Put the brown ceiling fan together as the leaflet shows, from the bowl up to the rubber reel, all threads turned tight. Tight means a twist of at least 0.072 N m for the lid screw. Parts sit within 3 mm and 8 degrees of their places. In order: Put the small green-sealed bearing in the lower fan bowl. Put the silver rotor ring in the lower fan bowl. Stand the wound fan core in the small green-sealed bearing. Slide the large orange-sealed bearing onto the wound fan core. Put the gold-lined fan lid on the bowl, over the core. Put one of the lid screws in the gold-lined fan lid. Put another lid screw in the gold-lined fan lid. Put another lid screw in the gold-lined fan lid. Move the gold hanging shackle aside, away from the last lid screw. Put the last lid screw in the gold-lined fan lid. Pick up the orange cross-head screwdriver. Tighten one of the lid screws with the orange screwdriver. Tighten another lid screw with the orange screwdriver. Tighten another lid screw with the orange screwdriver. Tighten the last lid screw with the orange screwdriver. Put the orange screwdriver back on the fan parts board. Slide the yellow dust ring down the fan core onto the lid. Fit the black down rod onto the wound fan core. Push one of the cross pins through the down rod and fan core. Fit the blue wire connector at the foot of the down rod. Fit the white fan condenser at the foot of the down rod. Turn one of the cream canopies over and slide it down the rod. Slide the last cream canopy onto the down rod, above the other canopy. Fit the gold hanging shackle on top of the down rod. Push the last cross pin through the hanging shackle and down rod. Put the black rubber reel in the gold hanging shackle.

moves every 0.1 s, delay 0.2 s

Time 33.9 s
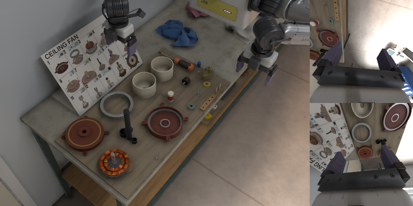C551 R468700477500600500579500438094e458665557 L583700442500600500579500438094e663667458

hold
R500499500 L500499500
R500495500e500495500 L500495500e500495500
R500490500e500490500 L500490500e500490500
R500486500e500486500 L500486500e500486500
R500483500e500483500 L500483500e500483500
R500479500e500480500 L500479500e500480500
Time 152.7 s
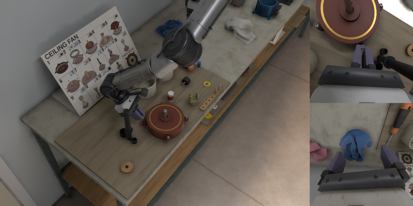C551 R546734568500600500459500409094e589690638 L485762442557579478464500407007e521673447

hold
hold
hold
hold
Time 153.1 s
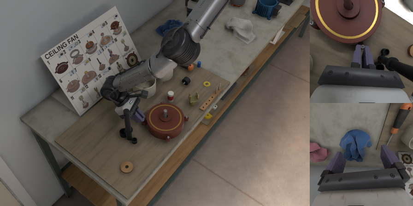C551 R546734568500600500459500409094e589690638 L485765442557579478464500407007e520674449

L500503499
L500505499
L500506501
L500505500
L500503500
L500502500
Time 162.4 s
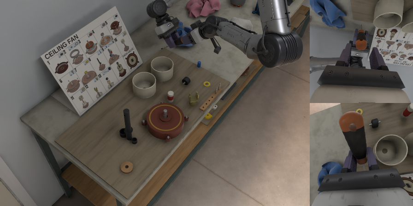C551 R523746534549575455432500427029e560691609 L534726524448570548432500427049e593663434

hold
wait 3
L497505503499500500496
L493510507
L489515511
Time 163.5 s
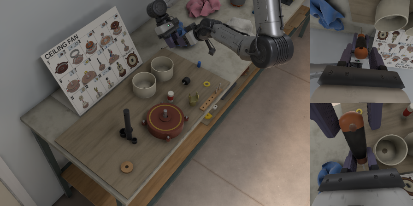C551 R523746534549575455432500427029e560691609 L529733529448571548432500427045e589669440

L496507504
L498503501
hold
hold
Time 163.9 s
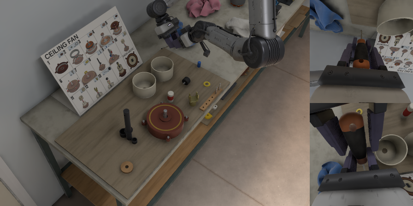C551 R523746534549575455432500427029e560691609 L526739532449571548432500427045e586674444

L501500500499500500460
L500500500499500500460
L500500501500500500460
hold
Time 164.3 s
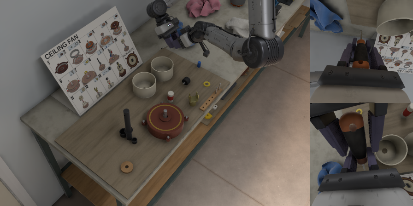C551 R523746534549575455432500427029e560691609 L525739532449572547432500427045e586674444

hold
L500499500500500500464
hold
L500500500
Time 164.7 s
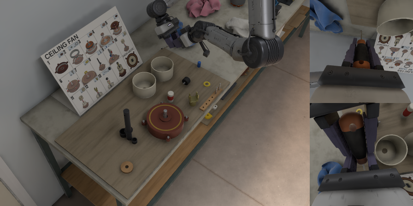C551 R523746534549575455432500427029e560691609 L525739533449572547432500427033e585674445

hold
hold
hold
hold
R500500500500500500521
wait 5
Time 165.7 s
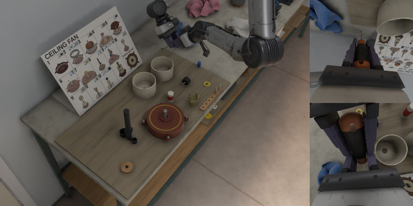C551 R523746534549575455432500427031e560691609 L525739533449572547432500427033e585674445

hold
hold
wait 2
R496493505
R491485509 L500499499
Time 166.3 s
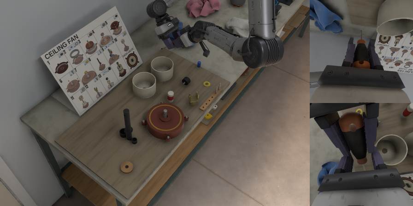C551 R523746534549575455432500427050e560691609 L525739533449572547432500427033e585674445

R488482511 L502496498
R488482511 L506491493
R489484509 L511483484501497497500
R492487507 L514475476503492493500
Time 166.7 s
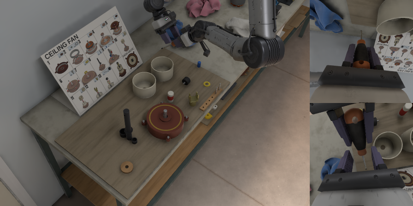C551 R519740538549575455432500427050e559691611 L526738532449572547432500427033e586674444

R495492504 L509475469505485487500
R498496502 L504480466507479481500e504475477
R498499501 L500482465508475480500e502476478
L499482464507474480500
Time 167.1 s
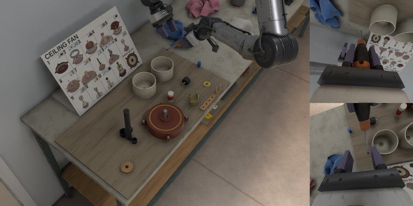C551 R517735541549575455432500427050e558692612 L531728520453577543446514417033e591665435

L501483464506474480500
L500485464505473481500
L500492463504472482500
L500499461503471483500
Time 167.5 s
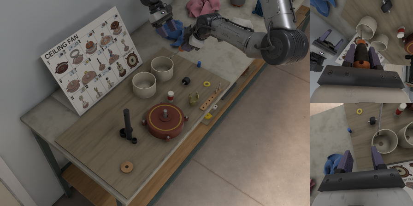C551 R516735541549575455432500427050e558692613 L531720504463586534490533406033e592654426

L500502460502471484500
L501504459501471485500
L501505459500470485500
L500504460500469486500
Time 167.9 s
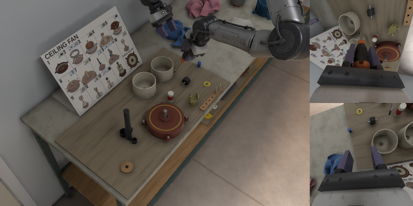C551 R516735541549574454432500427050e558692613 L531720487473593524540534415033e594645421

L500504459499469487500
L500504459498469488500
L500504459496469489500
L501504460496469490500
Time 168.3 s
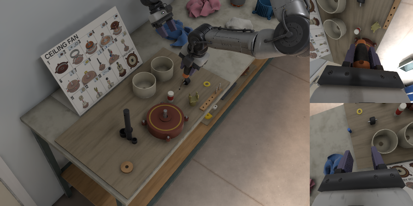C551 R516735541549574455432500427050e558692613 L531722469485598513581520444033e595638418

L501503462495471491500e497492496
L501503466495474492500e496495497
L500505477496481495500
L500507487498490497500
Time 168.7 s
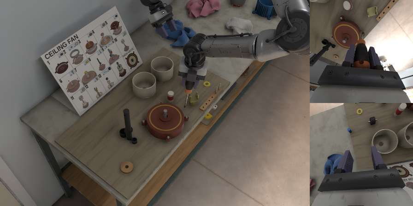C551 R516735541549574455432500427050e558692613 L532723452496600503599504486033e594634416

L500507495499496499500
L499506499
L500503500500500500500
hold
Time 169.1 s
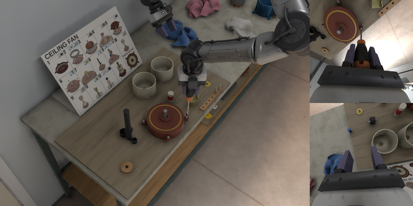C551 R516735541549575455432500427050e558692612 L532726446500600500600500500033e594635416

hold
L500500500
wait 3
L500501500
L500503501501500500500
L500503501
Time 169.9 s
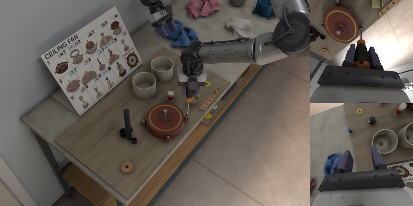C551 R516735541549575455432500427050e558692612 L532727446500600500600500500033e594636416

L500502500
L500502499
L500503500
L500503500
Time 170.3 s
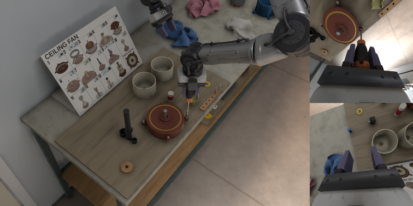C551 R516735541549575455432500427050e558692613 L532728447500600501600500500033e593637417

L500502500500501500500
L500503500499509500500
L500503500499519500500
L500503500500533500500
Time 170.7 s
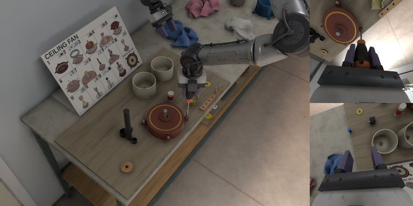C551 R516735541549575455432500427050e558692613 L532729447500600501600500500033e593637417

L500503500500545500500
L500503500500551500500
L500503500500553501500
L501503500500553501500
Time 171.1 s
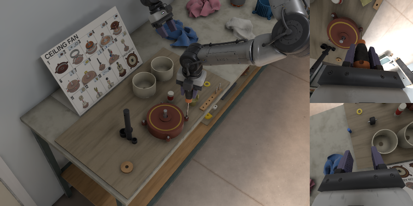C551 R516735541549574455432500427050e558692612 L532729447501600501589500455033e592636416

L500502500500553500500
L500502500500553500500
L500502501500553500500
L500502501500554500500
